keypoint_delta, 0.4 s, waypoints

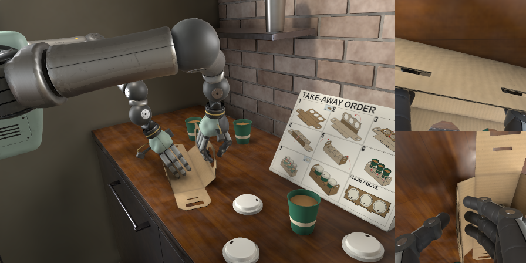R 15 442 940, -10 98 19, -97 -5 -25, 20, tips 0 -24 144, 23 13 146, 0 13 147, -23 13 146. L -120 523 1044, 42 90 10, -36 7 93, 122, tips 0 66 149, 23 -58 152, 0 -74 146, -23 -74 146. Base. Camera 1452, -3 36 93, 100 8 0

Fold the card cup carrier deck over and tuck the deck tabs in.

R501498495519500514481502475t500490501i500515501m500514500r500515500 L464441525511498503487504485t500513495i500482494m500497499r500497499
